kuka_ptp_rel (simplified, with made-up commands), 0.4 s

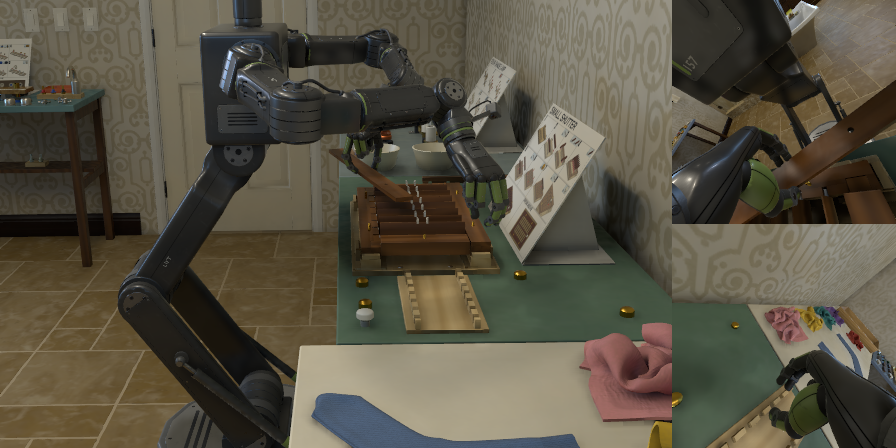R joints 72 71 -74 103 -133 91 -89, 484 -463 151, 0 0 -100, 50 -87 0, 32, tips 15 24 124, 24 70 125, 6 70 125, -10 40 67, -21 39 59. L joints 88 29 -100 112 123 -74 -87, 277 46 122, 0 -3 -100, 95 32 -1, 35, tips 15 -20 124, 24 -69 125, 6 -69 125, -10 -42 56, -22 -42 51. Torso joints 434. Base. Camera 245 -1896 588, -2 95 -30, 100 1 -2

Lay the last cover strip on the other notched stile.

R: PTP_REL {A1 0.22, A2 -0.05, A3 0.10, A4 0.18, A5 0.07, A6 0.40, A7 -0.03}
R: GRIP(32.1)
L: PTP_REL {A1 -2.02, A2 -19.49, A3 2.08, A4 -14.58, A5 1.00, A6 -6.53, A7 -6.97}
L: GRIP(19.8)
SET_torso({t1 -1.6})
